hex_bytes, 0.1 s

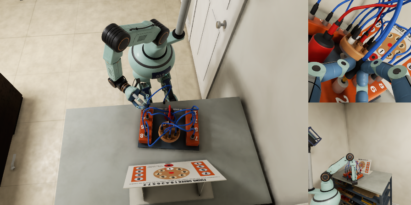R -46 1096 597, 73 1 -68, -68 -15 -72, 6, tips 0 -15 145, 6 7 144, -4 7 142. Base. Camera 1213, 0 87 49, 100 0 0

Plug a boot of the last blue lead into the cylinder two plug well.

7EA7FC808800800800DD8800800800800800800800800800800800800
